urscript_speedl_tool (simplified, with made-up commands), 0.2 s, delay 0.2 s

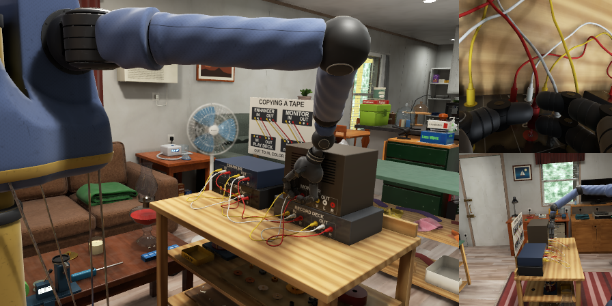R 262 397 1297, -23 90 36, -64 -42 65, 2, tips 0 -15 159, 15 10 160, -15 11 160. Base. Camera 1319, 1 18 98, 100 -3 0

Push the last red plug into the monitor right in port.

speedl(in_tool([-0.018, 0.002, -0.002, 0.01, -0.02, 0.01]), a=5)
rq_move(255)
set_thumb([0.000, 0.000, 0.000])
set_index([0.000, 0.000, 0.000])
set_middle([0.000, 0.000, 0.000])
set_base([0.000, 0.000, 0.00])
